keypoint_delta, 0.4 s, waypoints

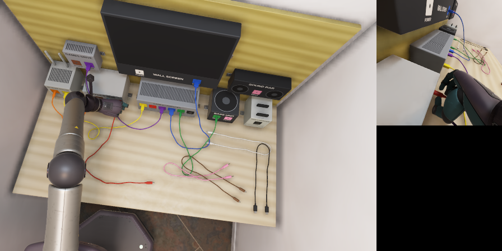R -213 1104 460, 5 94 35, 99 0 -14, 8, tips 17 30 106, 18 63 108, 7 44 70, -10 40 62, -22 40 55. Base. Camera 1158, 10 94 32, 99 -11 0

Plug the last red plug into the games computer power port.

R484423370504500499495500500t500501500i500499500m499499503r500500503l501500504 B500500500
